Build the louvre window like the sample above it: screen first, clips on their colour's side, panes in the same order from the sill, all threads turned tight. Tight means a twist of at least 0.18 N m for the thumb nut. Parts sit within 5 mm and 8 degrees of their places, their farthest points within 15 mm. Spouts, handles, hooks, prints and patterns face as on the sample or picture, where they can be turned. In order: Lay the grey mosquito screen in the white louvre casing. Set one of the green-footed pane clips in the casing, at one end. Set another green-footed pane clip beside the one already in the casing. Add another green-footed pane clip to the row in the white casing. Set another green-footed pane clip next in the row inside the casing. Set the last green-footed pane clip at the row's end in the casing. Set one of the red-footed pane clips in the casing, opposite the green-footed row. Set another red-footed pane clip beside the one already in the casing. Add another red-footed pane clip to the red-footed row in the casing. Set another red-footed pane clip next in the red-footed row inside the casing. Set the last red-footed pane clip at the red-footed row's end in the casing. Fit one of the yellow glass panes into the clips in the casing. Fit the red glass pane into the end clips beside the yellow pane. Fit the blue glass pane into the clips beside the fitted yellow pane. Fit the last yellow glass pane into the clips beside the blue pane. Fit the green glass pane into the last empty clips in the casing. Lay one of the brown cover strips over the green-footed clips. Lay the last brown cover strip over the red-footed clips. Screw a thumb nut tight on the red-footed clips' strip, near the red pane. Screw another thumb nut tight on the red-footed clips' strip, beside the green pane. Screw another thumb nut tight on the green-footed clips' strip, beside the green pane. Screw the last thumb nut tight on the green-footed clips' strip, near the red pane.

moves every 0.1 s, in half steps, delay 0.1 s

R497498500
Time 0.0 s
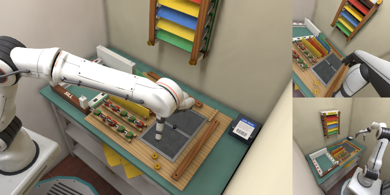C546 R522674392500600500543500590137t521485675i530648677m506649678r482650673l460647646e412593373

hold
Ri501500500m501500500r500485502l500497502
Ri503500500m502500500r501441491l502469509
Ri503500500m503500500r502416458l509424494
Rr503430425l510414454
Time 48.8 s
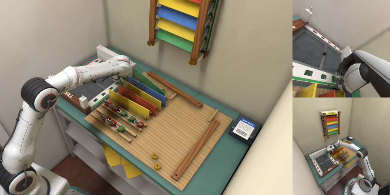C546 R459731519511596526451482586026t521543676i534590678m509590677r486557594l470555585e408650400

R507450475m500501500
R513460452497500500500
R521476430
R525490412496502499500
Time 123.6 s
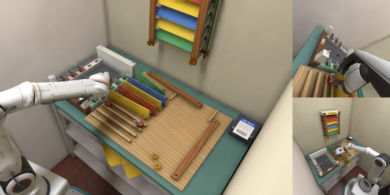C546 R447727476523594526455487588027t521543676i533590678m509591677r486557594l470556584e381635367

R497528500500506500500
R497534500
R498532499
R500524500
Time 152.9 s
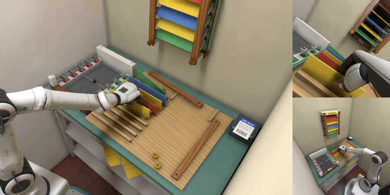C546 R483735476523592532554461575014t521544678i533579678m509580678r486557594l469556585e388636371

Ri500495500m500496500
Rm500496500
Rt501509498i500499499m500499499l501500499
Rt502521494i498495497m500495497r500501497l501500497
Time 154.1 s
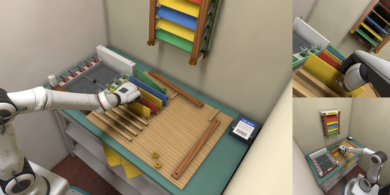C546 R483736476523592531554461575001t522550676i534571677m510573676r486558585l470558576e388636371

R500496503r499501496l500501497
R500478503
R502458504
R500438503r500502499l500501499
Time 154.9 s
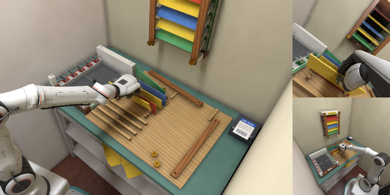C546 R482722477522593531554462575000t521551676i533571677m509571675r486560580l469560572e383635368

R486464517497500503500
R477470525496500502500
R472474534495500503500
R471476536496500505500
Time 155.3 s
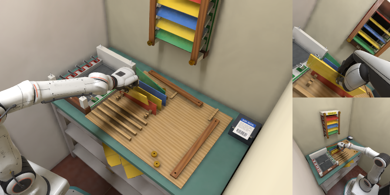C546 R478716482520594528555465576000t521551676i533571677m508571675r485561579l469560572e382635367

R469478539497502503500
R459482547496502502500
R452484556496502502500
R446486564
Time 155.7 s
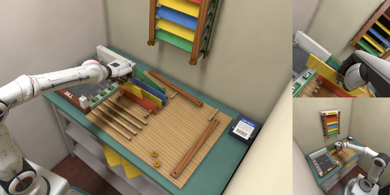C546 R469711493518595524557470576000t521551676i533571677m508571675r485561579l469560572e382635370

R439490569503502500500
R440492565507502495500
R449494554509500492500
R458498543511500493500
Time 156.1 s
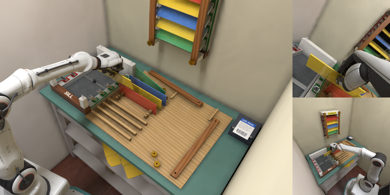C546 R457710507522594527557466575000t521551676i533571677m508571675r485561579l469560572e382635374

R460500540511500493500
R466500532511500493500
R469498529512500492500
R470498527512502492500t504537484i496485493m499491495
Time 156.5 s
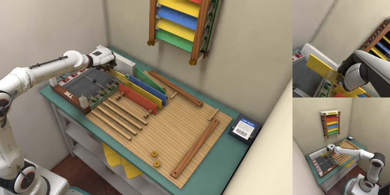C546 R450710515526591533555458572000t521551676i533571677m508571675r485561579l469560572e381636375

R472498529511502493500
R470500530512500492500
R465502534514500489500
R461500538516500487500
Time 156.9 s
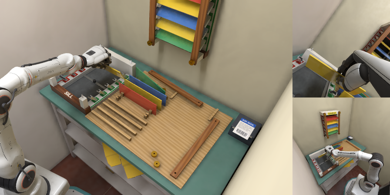C546 R443710522533586540553449568000t520551676i532571677m508572675r485561579l469560572e381636378

R460500540517500488500
R456504544517500488500
R455506549519500487500
R465510544514500489500
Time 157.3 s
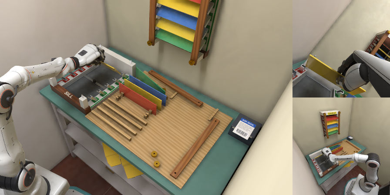C546 R433711534541575551547434559000t520551676i532571677m507572675r485561579l469560572e380638387

R481516533511500493500
R496516520505500497500
R505516509
R506508502
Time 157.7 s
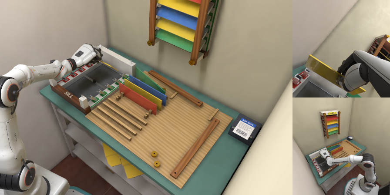C546 R431715540544572554544430556000t520551676i532571677m508572675r485561579l469560572e380641394

hold
hold
Rt504536484m500491496
hold
hold
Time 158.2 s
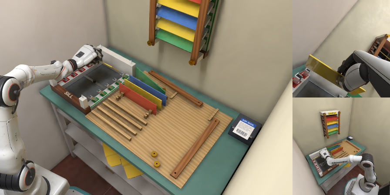C546 R431715540544572554544430556000t520551676i532571677m508572675r485561579l469560572e380641395

hold
hold
R503496497
hold
hold
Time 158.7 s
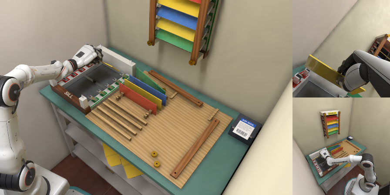C546 R432715540544572554544430556000t520551676i532571677m508572675r485561579l469560572e380641395

R501496496
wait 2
R500498500501504498500
R500498500501508498500
R500500500500510500500
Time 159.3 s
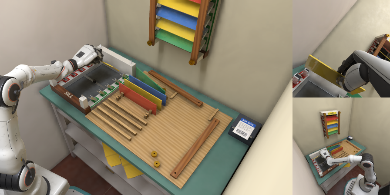C546 R432715540545571554545430555000t520551676i532571677m508572675r485561579l469560572e380641395

R502500501500510500500
R503506503501506498500
R505510504500502497500
R504510501494498501500
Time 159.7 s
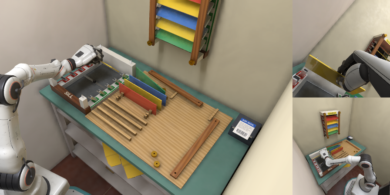C546 R432716541549571551548429552000t520551676i532571677m508572675r485561579l469560572e379642398

R501502498490496502500
R497496497493496502500
R490496502
R496502502503498503500
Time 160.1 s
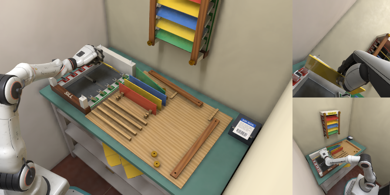C546 R433718541547574548547433557000t520551676i532571677m508572675r485561579l469560572e380642398

R506506499506496505500
R510504498502498510500
R506500499494504513500
hold
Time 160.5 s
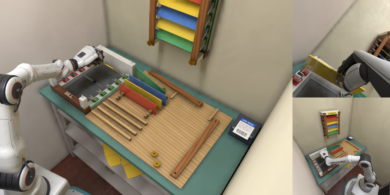C546 R433719542543576550550435557000t520551676i532571677m508572675r485561579l469560572e380643398

R500496497497502503500
hold
hold
hold
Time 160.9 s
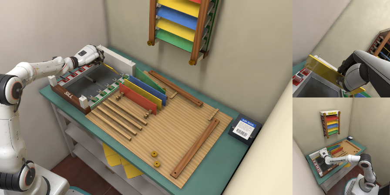C546 R433719542541578547553438557000t520551676i532571677m508572675r485561579l469560572e380643398

R497490495
R495482491
R494480488504498495500
R497484487506494492500
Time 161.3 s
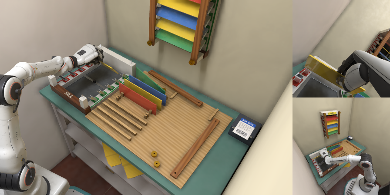C546 R432717541542578548553437557000t520551676i532571677m508572675r485561579l469560572e380642397

R500490490508492491500t503536485m500491497
R501494493508492491500
R501496496505496494500
hold
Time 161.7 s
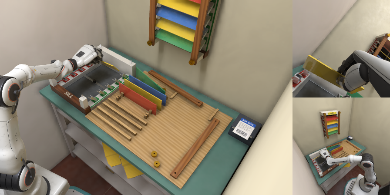C546 R432715540544572554545431556000t520551676i532571677m509573676r485561579l469560572e380641395

hold
R500496497502500501500
hold
Rt504536485m499489495
hold
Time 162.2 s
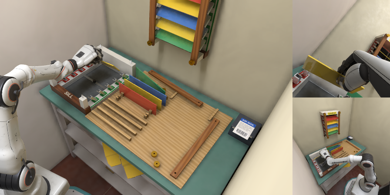C546 R432715540544572554545430556000t520551676i532571677m509573677r485561579l469560572e380641395

hold
R510498500502506501500
R519498505502512504500
R521498506502514504500
R520498504502514504500
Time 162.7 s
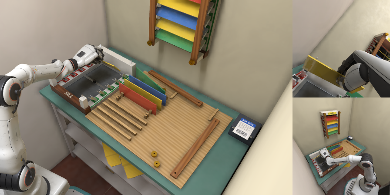C546 R434715540545572553548431553000t520551676i532571677m509573677r485561579l469560572e380642396

hold
R504496498500502500500
hold
R500498497
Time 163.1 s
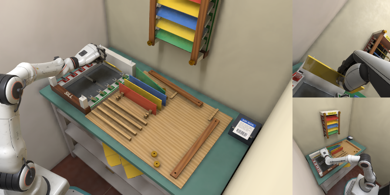C546 R437715541547573550553431550000t520551676i532571677m509573677r485561579l469560572e380643399

hold
hold
hold
R502504501500502497500
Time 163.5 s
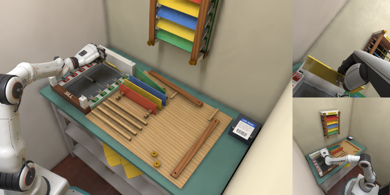C546 R437715541547573550553431550000t520551676i532571677m509573677r485561579l469560572e380643399

R502512507499504494500
R505518509
R505514507t505536485m498489494
R504508501496496502500
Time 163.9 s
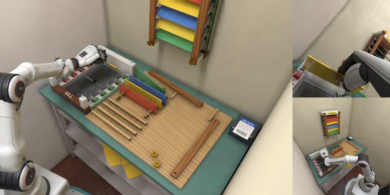C546 R438719543550572549552430549000t520551676i532571677m509573677r485561579l469560572e380644402

R500502497490494502500
R496498499493496502500
R492496504499498502500
R497502503503496503500
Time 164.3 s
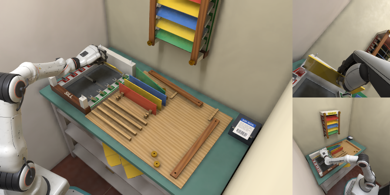C546 R437720543548575547551433554000t520551676i532571677m508573676r485561579l469560572e381644402

R504506498505496507500
R507506498500500510500
R504502498496504512500
R500498500497504507500
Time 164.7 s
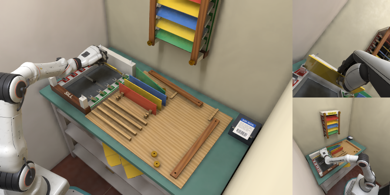C546 R438721544542578547556437554000t520551676i532571677m508573676r485561579l469560572e382645402

hold
hold
hold
R503504500
R506512502501500498500
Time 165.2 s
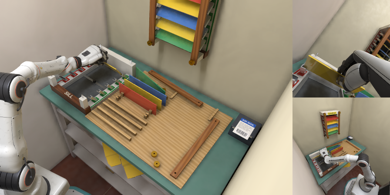C546 R437721544542578546557438554000t520551676i532571677m508573676r485561579l469560572e381645402

R509518502505500497500
R512522502507500495500
R512528504507500495500
R515526507507502495500
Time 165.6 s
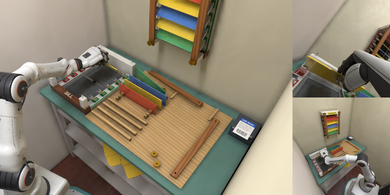C546 R438724545543576548555435553000t520551676i532570677m508573676r485561579l469560572e382646404

R515528507
R515530507501500498500
R515528507501500498500
R515528507
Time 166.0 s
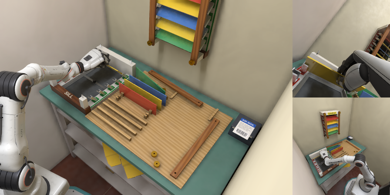C546 R440729547545573551553432551000t520551676i532571677m508573676r485561579l469560572e383649410

R515526507
R513524506
R510518503
Ri497487494m500487493
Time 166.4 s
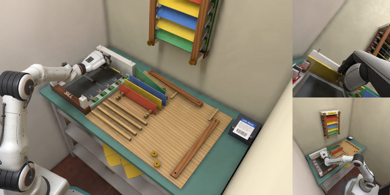C546 R441731549546573551553432550000t520552676i532571677m508573676r485561579l469560572e384651412

R509516502500500500500
hold
R507516501
hold
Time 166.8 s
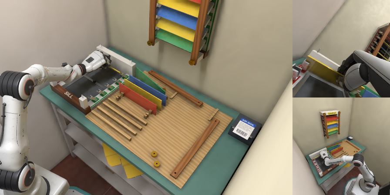C546 R442731549545573551553431550000t520552676i533571677m510573675r485561579l469560572e384651411

R507510501
R506506499
R504500498
R504498498t503527490i497490496m498490496
R505498497t501510498i499496499m499497499
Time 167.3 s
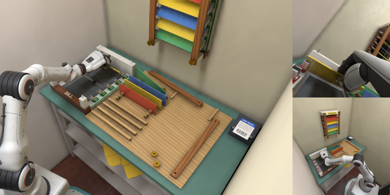C546 R442731549545573551553432550000t521552676i533571677m510573676r485561579l469560572e384650411

R505498497t500499500i500501500m500501500
Ri500501500
Rt500499499i500502499m501502499
Rt500499500i500502500m500502500
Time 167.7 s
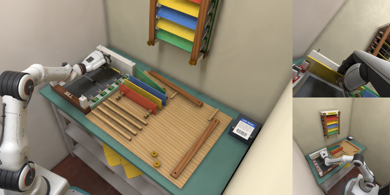C546 R442731549545573551553432550004t521549677i533572677m510575676r485561579l469560572e384650411

Rt500497499i500504500m500504500
hold
Rt500497499
Rt500500501i501505500m500503500r500499502l500499502
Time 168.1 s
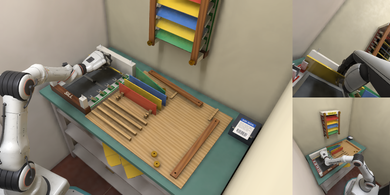C546 R442731549546573551553432550010t521546676i533576677m510578676r485561579l469560572e384650411

Rt500503501i501506501m499504501r501500505l500497507
Ri501506501m499504502r501498505l500498505
Rt501503500r501497509l501498507
Rr500497507l502499505
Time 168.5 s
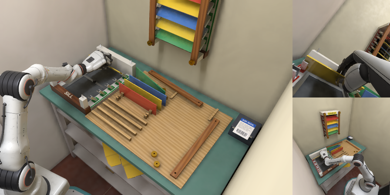C546 R442731549546573551553432550014t521547677i534582678m510583677r486560585l468557578e384650411

Rt501502500r499499506l502498504
Rt501501500i500501500m500501500r499500503l501500502
R497500503495496503500l500500502
R497502507488492508500i500501500r500500502
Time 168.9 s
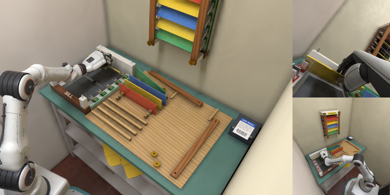C546 R442732549545573551553432551015t521548677i534583678m509584678r486557592l470556583e384650411

R497504507484492510500
R495504506484492510500
R495504506484490510500
R495502506487492510500
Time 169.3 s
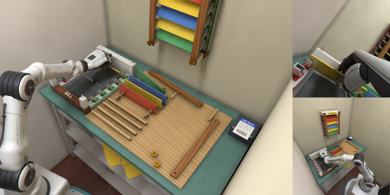C546 R441733550538581545554441560015t522548677i534584678m509584678r486557594l470556584e385650410

R497500503492496507500
hold
hold
Rt500503500i500498501m499498501
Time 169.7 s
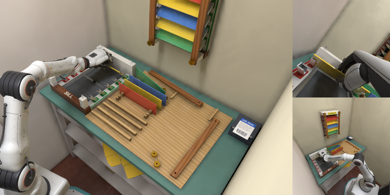C546 R440734551532586540554448566015t522548677i534584678m509584678r486557594l470556584e386650410

Rt500506500i500496501m499495501
Ri500495500m500495500
Rt500505500i500493500m500494500
Rt500505500i500493500m500494500
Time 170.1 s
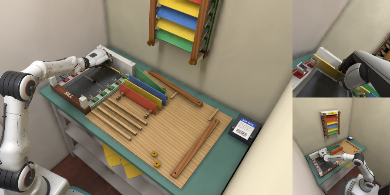C546 R440734551532586540554448566005t522554677i534580678m509580678r486557594l470556584e386650410

Rt500501499i499498499m500499499
Rt501514495i498494497m500494496r500500498l501500499
Rt503528488i497488494m499488492r500500496l501500496
Rt504537484i496483493m498483491r500500496
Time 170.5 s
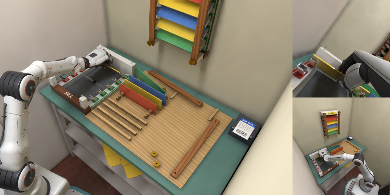C546 R440734551532586540554448566002t522555677i534577678m509578678r486557593l470556584e386650410

R500496497t504535484r500500496l501501496
Ri496483493r500500496l501501496
Rr500501496
Rr500501496l500501497
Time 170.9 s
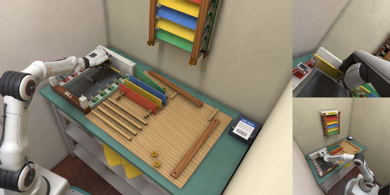C546 R440734551532585541554448566000t521557676i533577678m507577677r486557588l470557579e386650410

Rr500501496l500501497
R499498494
R496500492r499501496l500501497
R495498491
